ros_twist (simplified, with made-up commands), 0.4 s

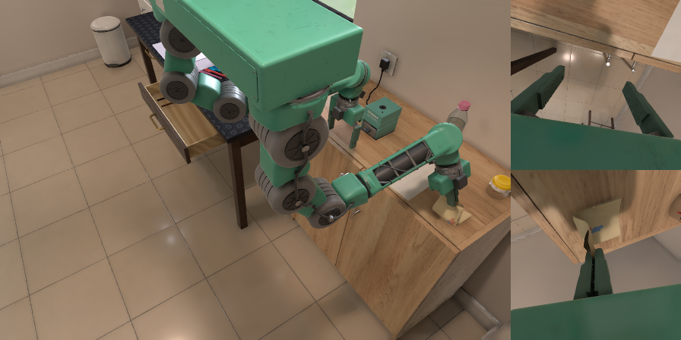R 508 -388 866, 17 -38 -91, 98 0 18, 2. L 402 0 908, 0 0 -100, 0 -100 0, 104. Base. Camera -309 -656 1752, 33 59 -74, 85 -52 -4

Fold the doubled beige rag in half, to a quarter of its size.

right_twist: {linear: {x: 0.088, y: -0.003, z: -0.053}, angular: {x: 0.01, y: 0.82, z: -0.02}}
right_gripper: {position: 0.000}
left_twist: {linear: {x: 0.000, y: 0.000, z: 0.000}, angular: {x: 0.00, y: 0.00, z: 0.00}}
left_gripper: {position: 0.104}
cmd_vel: {linear: {x: 0.000, y: 0.000}, angular: {z: 0.000}}
